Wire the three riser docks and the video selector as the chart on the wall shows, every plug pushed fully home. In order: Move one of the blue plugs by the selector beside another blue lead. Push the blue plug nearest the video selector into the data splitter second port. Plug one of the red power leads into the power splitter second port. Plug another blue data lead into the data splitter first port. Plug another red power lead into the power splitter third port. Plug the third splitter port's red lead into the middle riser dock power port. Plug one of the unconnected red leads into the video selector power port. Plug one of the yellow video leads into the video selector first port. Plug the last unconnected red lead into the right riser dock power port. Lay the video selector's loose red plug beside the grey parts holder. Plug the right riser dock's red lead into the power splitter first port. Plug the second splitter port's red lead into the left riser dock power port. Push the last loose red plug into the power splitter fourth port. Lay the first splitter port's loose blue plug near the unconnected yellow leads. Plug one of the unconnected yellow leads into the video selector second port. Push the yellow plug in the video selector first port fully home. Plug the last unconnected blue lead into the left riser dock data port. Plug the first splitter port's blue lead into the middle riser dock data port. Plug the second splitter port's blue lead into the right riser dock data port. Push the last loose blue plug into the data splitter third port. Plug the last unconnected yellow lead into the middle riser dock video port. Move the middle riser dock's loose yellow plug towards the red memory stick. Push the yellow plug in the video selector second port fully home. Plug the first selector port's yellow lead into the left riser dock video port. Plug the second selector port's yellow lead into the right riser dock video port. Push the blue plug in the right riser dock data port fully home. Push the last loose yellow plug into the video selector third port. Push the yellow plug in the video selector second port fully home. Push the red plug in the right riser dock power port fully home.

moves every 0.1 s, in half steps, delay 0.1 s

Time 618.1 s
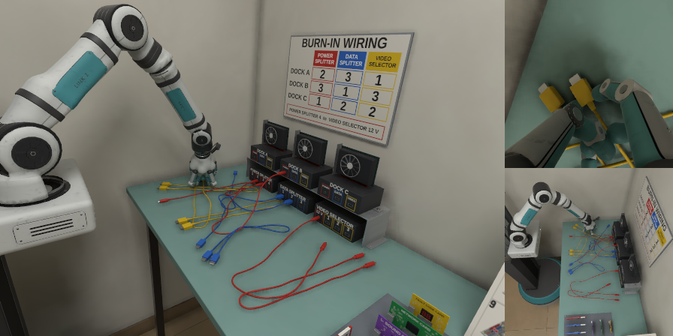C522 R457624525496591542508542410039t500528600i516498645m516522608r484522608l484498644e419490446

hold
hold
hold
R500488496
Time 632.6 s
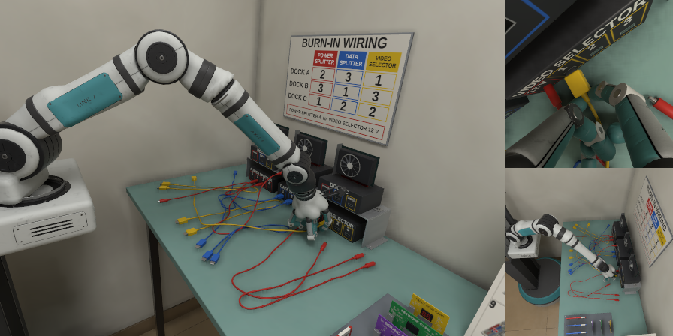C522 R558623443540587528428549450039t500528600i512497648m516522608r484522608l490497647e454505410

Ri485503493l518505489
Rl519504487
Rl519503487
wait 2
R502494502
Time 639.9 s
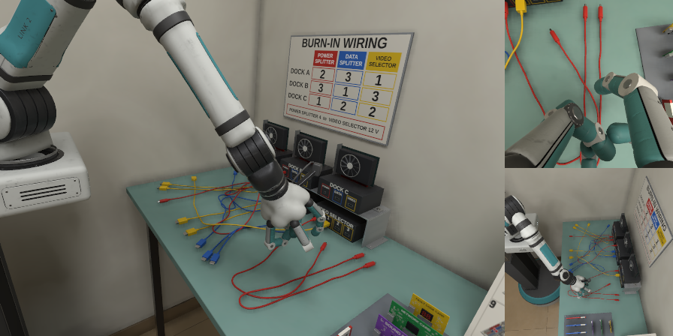C522 R533592386551582526468546418038t500528600i523493647m516522608r484522608l476493646e435464385

B513496500
B524492500
B533489500
B540488500
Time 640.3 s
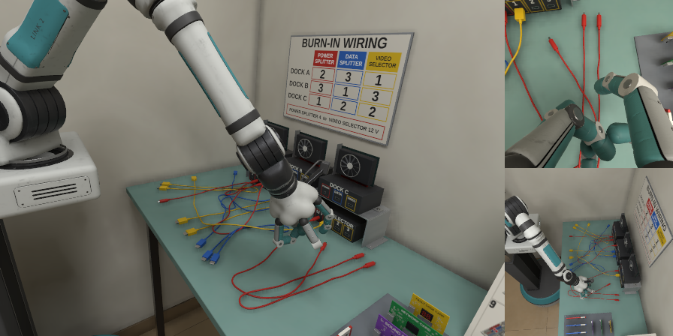C522 R542592389552582526468546418039t500528600i523493647m516522608r484522608l476493646e445464387

B545487500
B546486500
B544486500
B538488500
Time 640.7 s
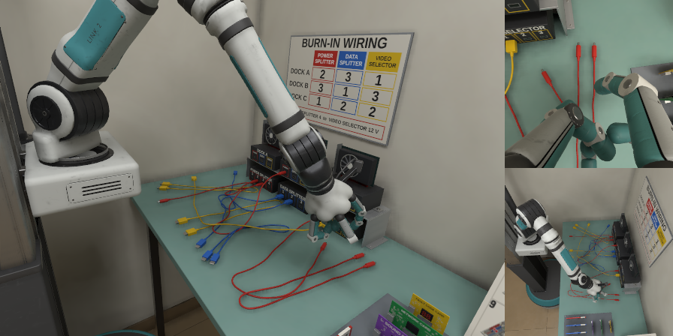C522 R562592396551582526467546417039t500528600i523493647m516522608r484522608l476493646e464464394

B530491500
B521494500
B510497500
hold
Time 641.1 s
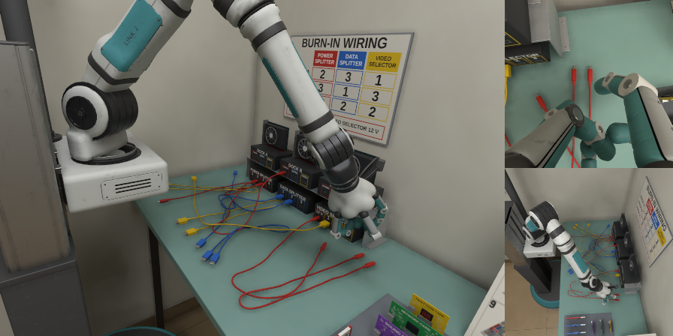C522 R572592399551582526467546418038t500528600i523493647m516522608r484522608l476493646e474464397

hold
hold
hold
hold
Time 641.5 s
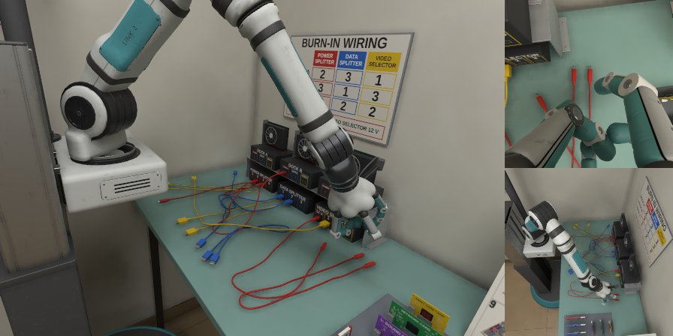C522 R571592399551582526468546418039t500528600i523493647m516522608r484522608l476493646e474464397

hold
hold
R496522500
R496552500
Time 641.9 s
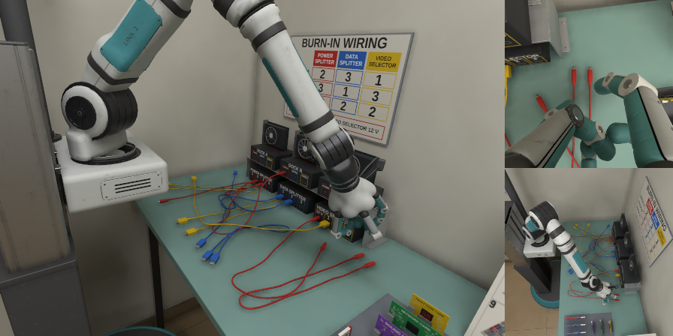C522 R571594399551582526468546417038t500528600i523493647m516522608r484522608l476493646e475465397

R498580500
R498590500
R496572500
R494544500
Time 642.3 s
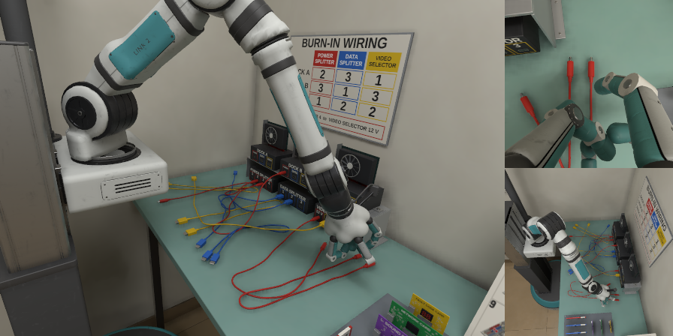C522 R571612399551582526467546418039t500528600i523493647m516522608r484522608l476493646e485475395

R496518500
R498504500
hold
hold
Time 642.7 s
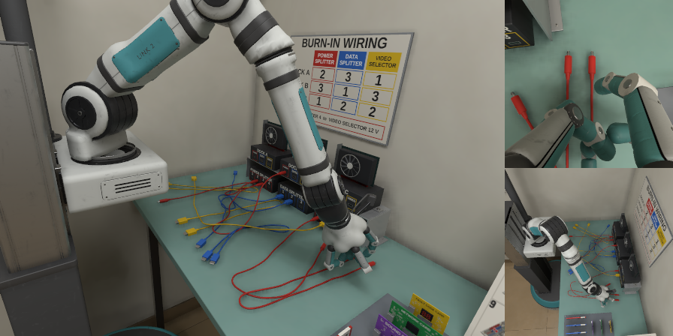C522 R571614399551582526468546418038t500528601i523493647m516522608r484522608l476493646e486477394

Rt500498514i499500491l502500491
Rt500482539i501499468l500500469
Rt500474541i502499467l498499467
Ri506498475l494498475
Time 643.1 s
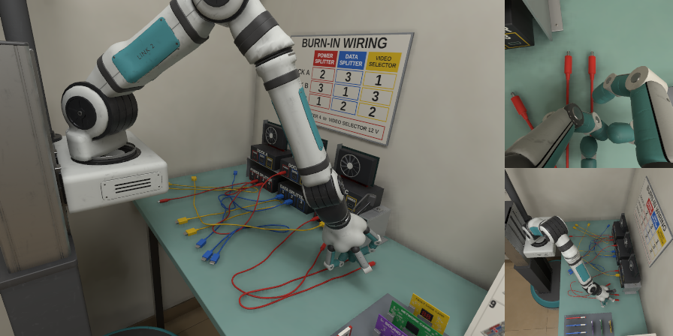C522 R571614399551582526468546418029t500513636i520493619m516522608r484522608l480494619e486477394

Ri505499492l495498492
Rt500495504i504499497l497499497
Ri502500498l499499498
hold
hold
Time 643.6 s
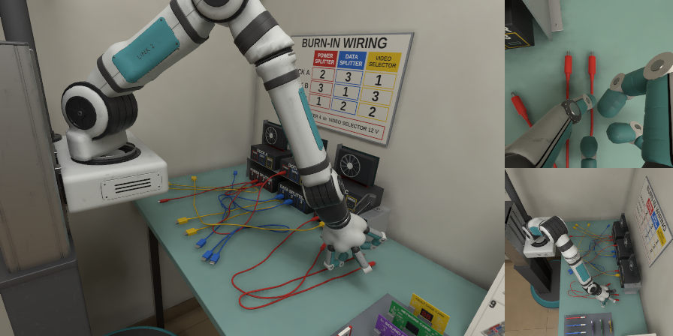C522 R571614399551582526467546418020t500500647i526492609m516522608r484522608l475491609e486477394

Rt500495501i492502503
Rt500483505i492502503
Rt500483505i492502502
Rt500482504i492503502
Rt500482502i492503502
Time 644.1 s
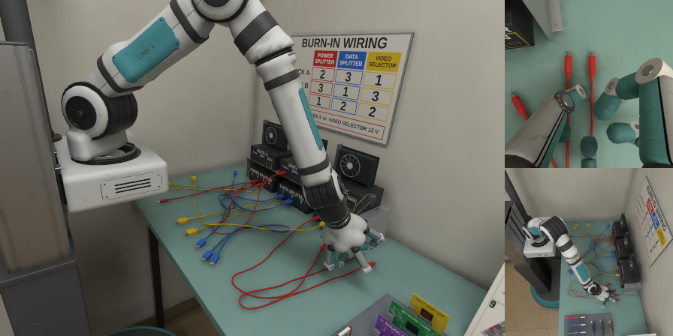C522 R571614399551582526467546418031t500484652i518494612m516522608r484522608l475491609e486477394

Rt500482501i493502502
Rt500482500i496501504
Rt500490499i499500505
Rt500498498i501500506
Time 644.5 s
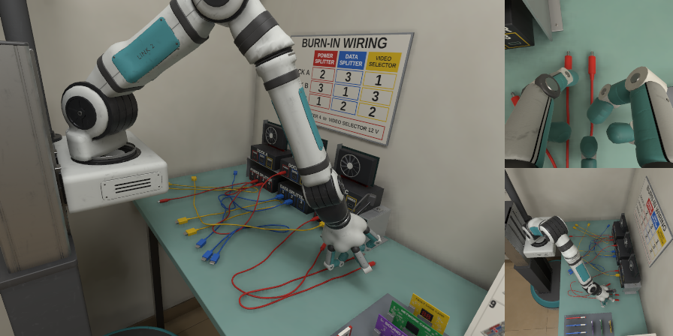C522 R571614399551582526467546418046t500461653i510497616m516522608r484522608l475491609e486477394

Rt500504497i502500506
Rt500506497i502499506
Rt500507496i502499506
Rt500507496i502499506r505493503
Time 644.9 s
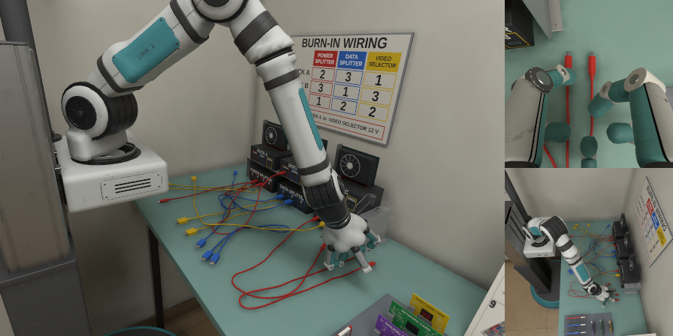C522 R571614399551582526467546418043t500465649i513496624m516522608r484522608l475491609e486477394

Rt500505497i503499506
Ri503499506r505493502
Ri503499506r505493502
Rt500499500i503499506r505493502
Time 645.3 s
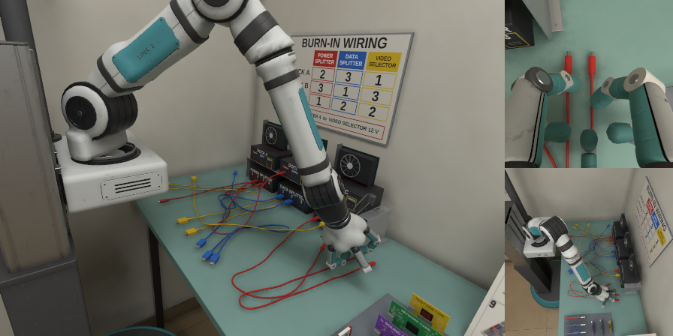C522 R571614399551582526467546418033t500472646i516495632m516522608r489515611l475491609e486477394

Ri504499506r505493501
Ri504499505r505493501
Ri505498505r505493500
Ri505498505r505493500
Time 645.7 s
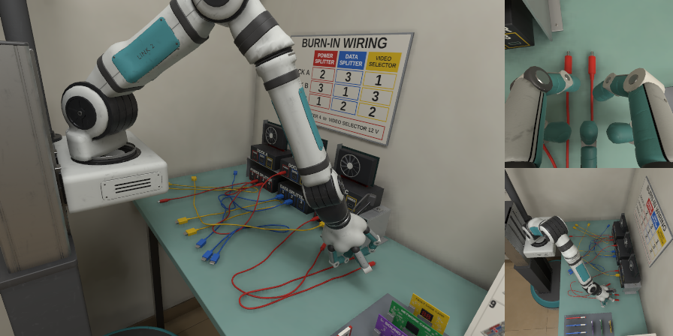C522 R571614399551582526467546418027t500471646i521493639m516522608r495506614l475491609e486477394

Ri505498505r505493500
Ri505499505r505492497
Ri504499503r506492495
Rr506493492
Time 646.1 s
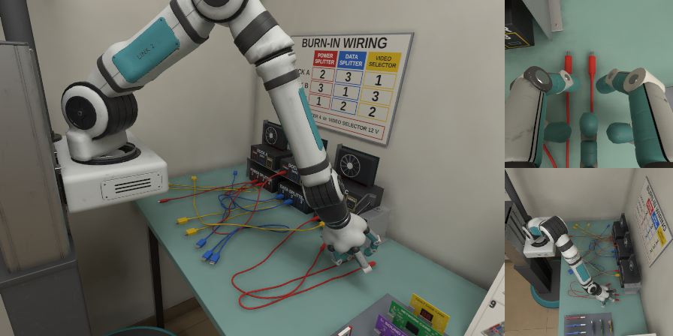C522 R571614399551582526467546418024t500471646i528491646m516522608r501497613l475491609e486477394

Rr506493491
Rr505493490
Rr504493490
Rr504494490
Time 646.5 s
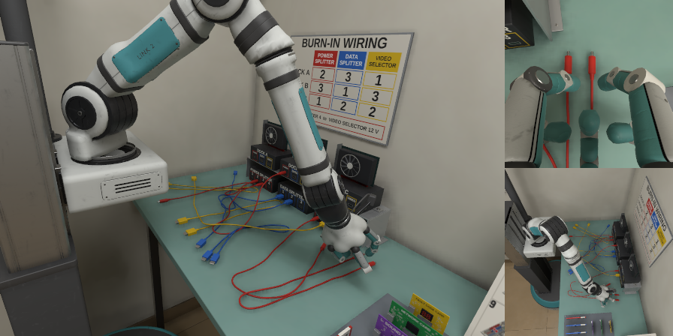C522 R571614399551582526467546418031t500471646i529491646m516522608r508489603l475491609e486477394

Rr503495492
hold
hold
hold
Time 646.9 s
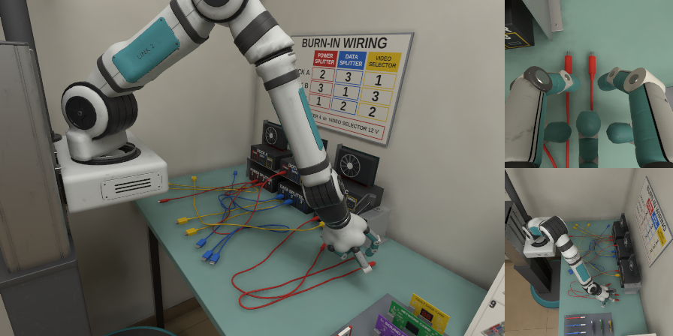C522 R571614399551582526467546418036t500471646i529491646m516522608r512483593l475491609e486477394

hold
hold
R512514505t500501500
R527530510
R533536513500502500500
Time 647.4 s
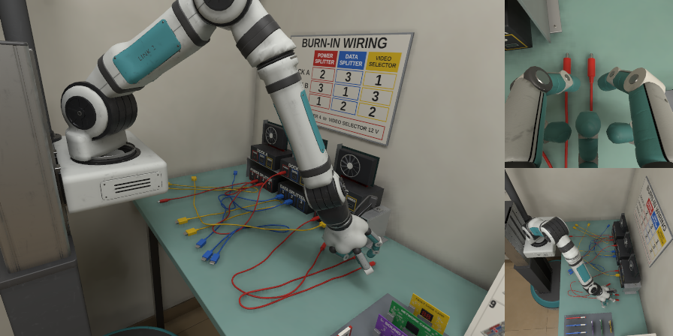C522 R574618400551582526467546418035t500471646i529491646m516522608r512483593l475491609e489480395

R531534510
R516530505
R502526502
R498516500
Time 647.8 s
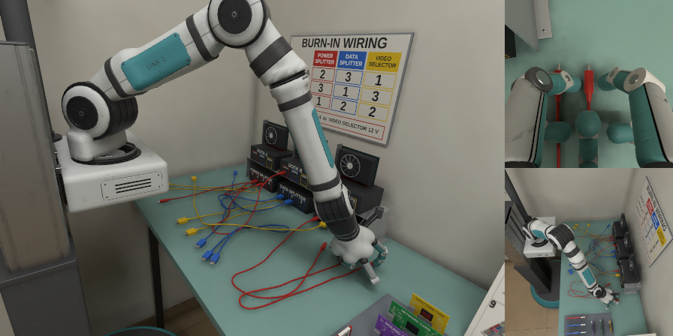C522 R579625401551582525467546418035t500471646i529491646m516522608r512483593l475491609e494487395

R498510500
hold
hold
hold
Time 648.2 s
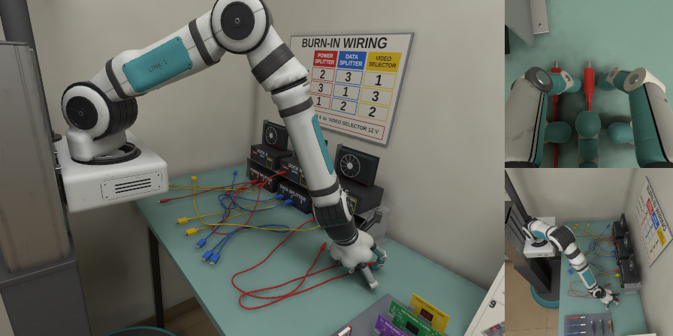C522 R579627401552582525467546418035t500471646i529491646m516522608r512483593l475491609e495488395

Rt500508504i493502501
Rt500518497i486504495
Rt500521493i484505493
Rt500527484i485505492
Rt500524484i485504491
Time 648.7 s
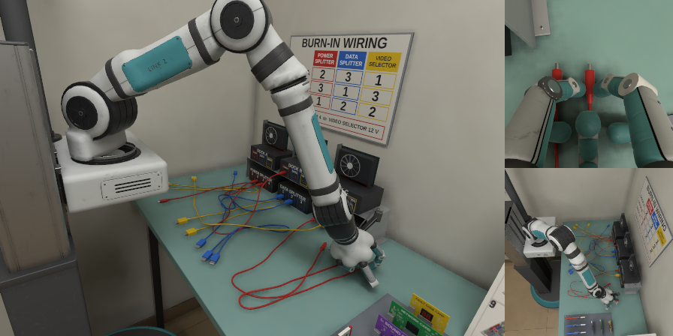C522 R579626402552582525467547418026t500485645i519496643m516522608r512483593l475491609e494488395

Rt500519487i484500491
R496504496500500502500t500513491i484495492
Rt500510493i484493492
hold
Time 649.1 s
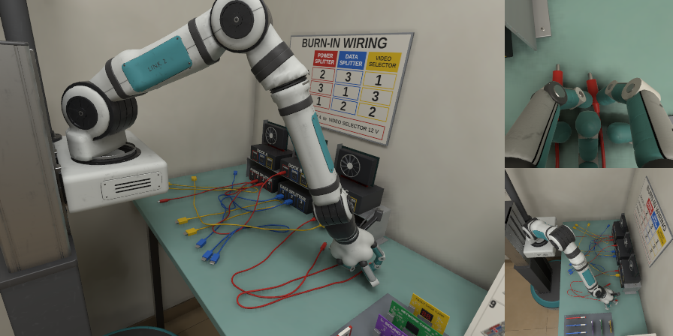C522 R579626402552582526467547418021t500493641i518502641m516522608r512483593l475491609e494488395

hold
R496496498i483494492
R496484498
R498464498
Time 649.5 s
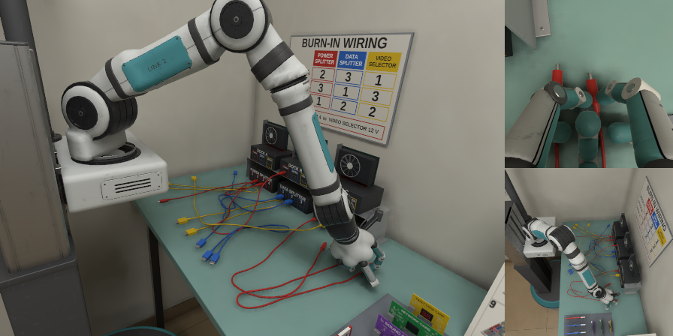C522 R579625401551582526467547418020t500494641i518503641m516522608r512483593l475491609e494487395

R496454500
R496466500
hold
hold
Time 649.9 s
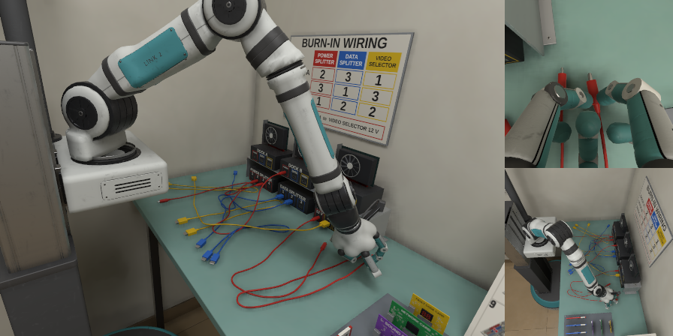C522 R579618401551582526467546418020t500494641i518503641m516522608r512483593l475491609e491482396

hold
R498472502496500504500
R496448502495500510500
R476442506493500515500
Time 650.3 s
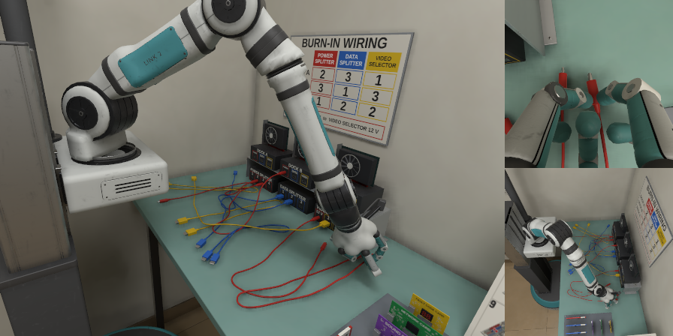C522 R579615401549584524466544417020t500494641i518503641m516522608r512483593l475491609e488479397

R449450512491502519500
R429454520490502521500
R412464531489502519500
R397474542491502519500
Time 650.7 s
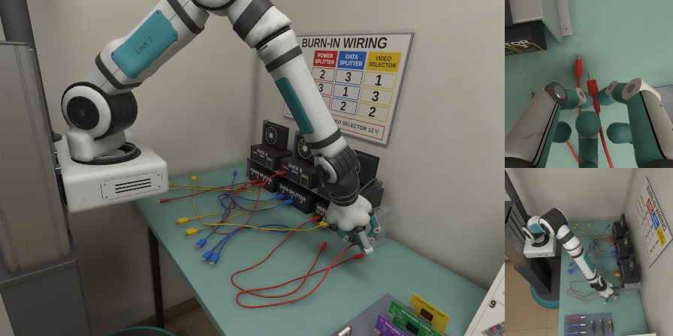C522 R567605405537591518459534415020t500494641i519503641m516522608r512483593l475491609e478467402

R394478557493500517500
R401476568495500510500
R408474580496502506500
R412474585498502506500
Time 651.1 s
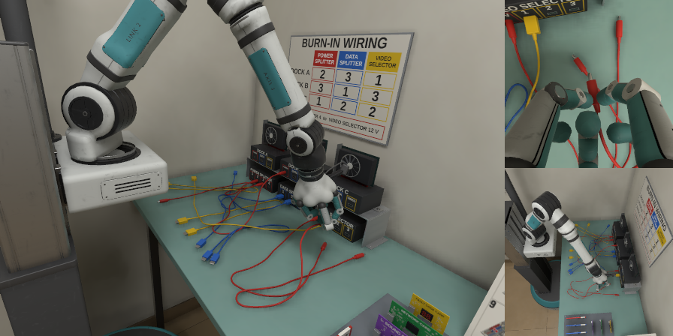C522 R545600418529595513456526414020t500494641i519503641m516522608r512483593l475491609e465457410

R419474589
R423474590
R425478592502502500500
R425482592
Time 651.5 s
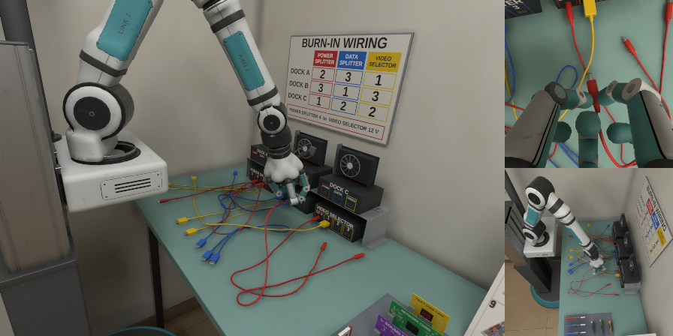C522 R528594438528595512455524414020t500494641i519503641m516522608r512483593l475491609e452451418

R425486594502502502500
R427490594
R438496579506500500500
R453500562512498497500
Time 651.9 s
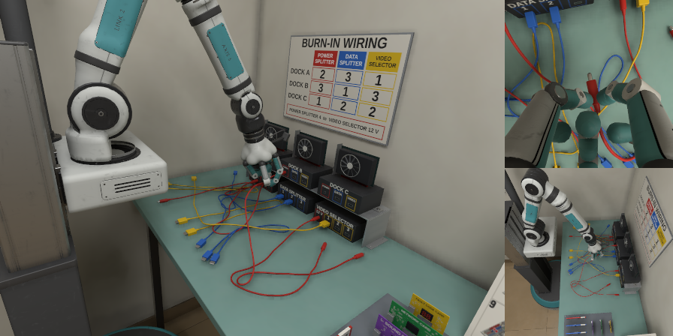C522 R512592458528595512454525415020t500494641i519503641m516522608r512483593l475491609e443448423

R460504553516496497500
R464504551516496497500
R468508547512496497500
R471508544510496495500
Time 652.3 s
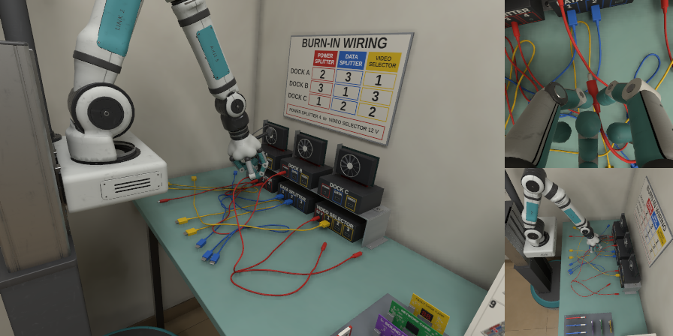C522 R504593470531592522457535416020t500494641i519503641m516522608r512483593l475491609e441448426

R471508544508494495500
R472508546508494495500
R476518550508496495500
R482532552506498496500
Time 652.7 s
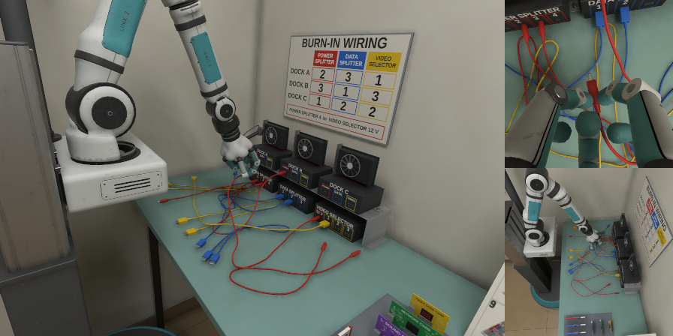C522 R499596480533590529462541417020t500494641i519503641m516522608r512483593l475491609e443450431

R488540553504500496500
R498550556501502492500
R519568559501506486500
R537578559499512482500
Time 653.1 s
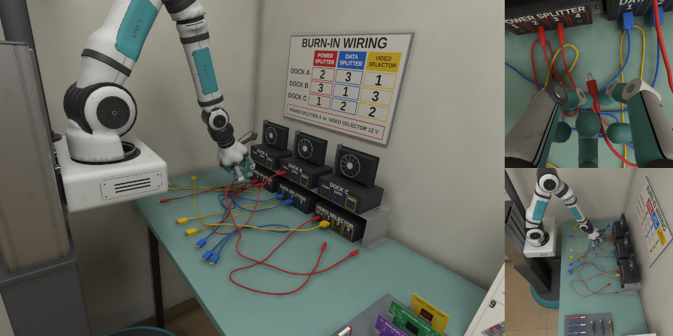C522 R498606493539587529463544418020t500494641i519503641m516522608r512483593l475491609e451459448

R551572556496516478500
R552554546496514478500
R541534531499508486500
R528518518
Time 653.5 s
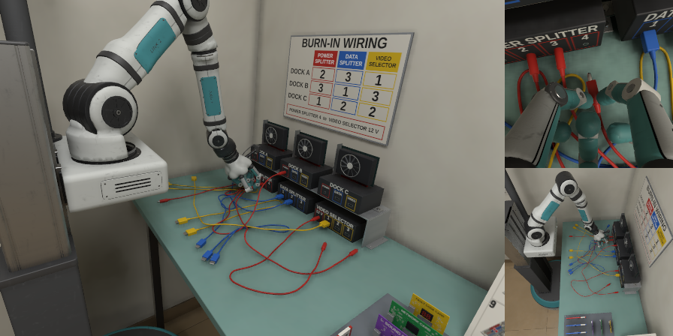C522 R509621504553582522462547420020t500495641i518503641m516522608r512483593l475491609e457474464

R514506505
hold
R500498498
hold
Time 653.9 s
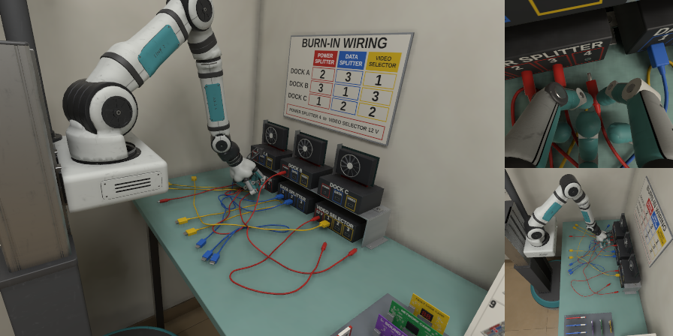C522 R511623506554581522462547421020t500495641i518503641m516522608r512483593l475491609e458476464

hold
hold
R500498496
hold
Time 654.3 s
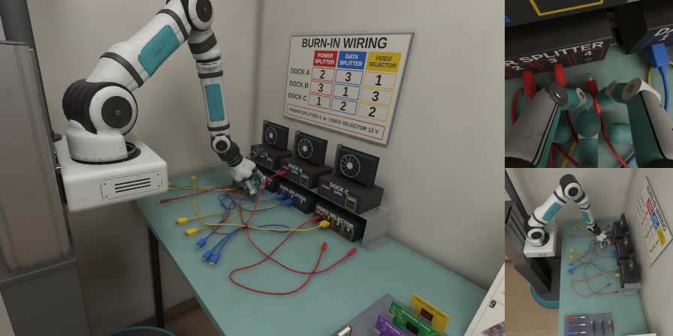C522 R511623506554581522462547421020t500495641i518503641m516522608r512483593l475491609e458476464

hold
hold
hold
hold
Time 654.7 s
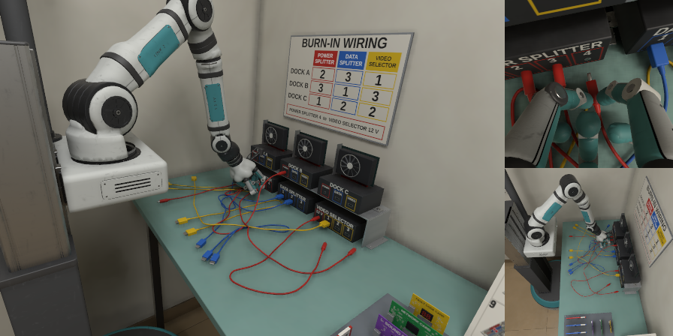C522 R511623506554581522462547421020t500495641i518503641m516522608r512483593l475491609e458476464

hold
R510504503500506500500
R519508509500510500500
R517506509
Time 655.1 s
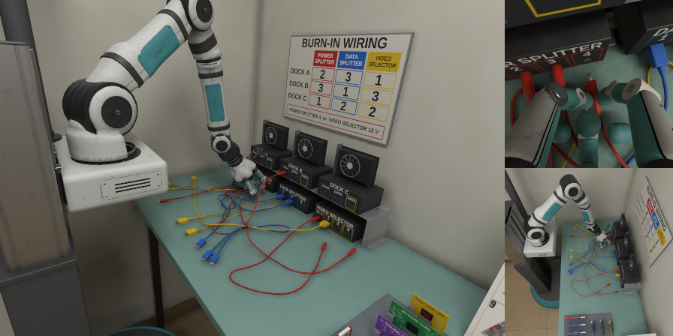C522 R513623507555581521460547422020t500495641i518503641m516522608r512483593l475491609e459477466

R510500505
R508496503
R506498502
R504498502
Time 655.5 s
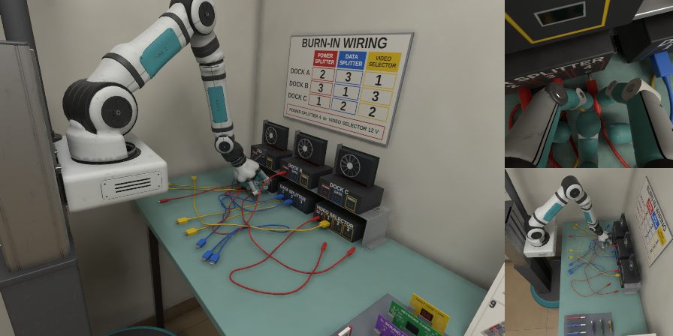C522 R515624508555581520458547422019t500495640i518503641m516522608r512483593l475491609e460478466

R504498502
R506496502
R506494502502500498500
hold
